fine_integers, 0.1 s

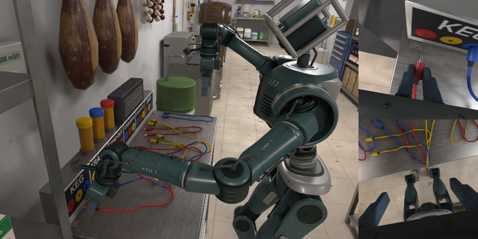R 352 -15 320, 0 0 -100, 0 -100 0, 110. L 624 425 68, 40 0 -92, 1 -100 1, 16. Base. Camera 273 1003 647, 16 -90 -42, -98 -19 3
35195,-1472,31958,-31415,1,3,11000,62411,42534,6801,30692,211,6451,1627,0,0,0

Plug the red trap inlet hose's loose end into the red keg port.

35211,-1484,31957,-31412,1,7,11000,64308,42434,6601,30709,148,6485,32,-6,3,4
